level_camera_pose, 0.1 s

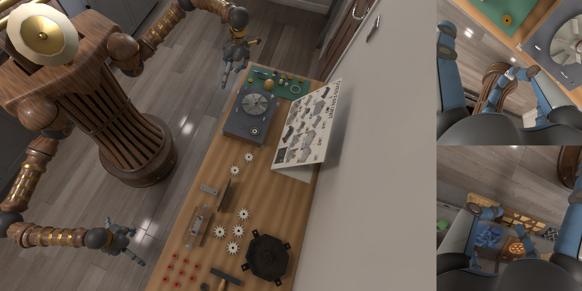R -476 1200 29, 0 100 0, 70 0 72, 44, tips 0 -32 179, 146 0 157, 0 32 179, -146 0 157. L 69 904 834, -2 100 0, 89 2 -46, 10, tips 0 12 179, 129 0 170, 0 -17 180, -130 0 170. Base. Camera 1938, -2 91 41, 100 2 0
R381800257500600500570500572044t500500500i500500500m500500500r500500500 L517726458498600500589502454010t500500500i500500500m500500500r500500500 B500500500

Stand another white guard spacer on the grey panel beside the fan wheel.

Rt500501500m500499500 L530727452500600500589500453000t500495497m500509496r501500501
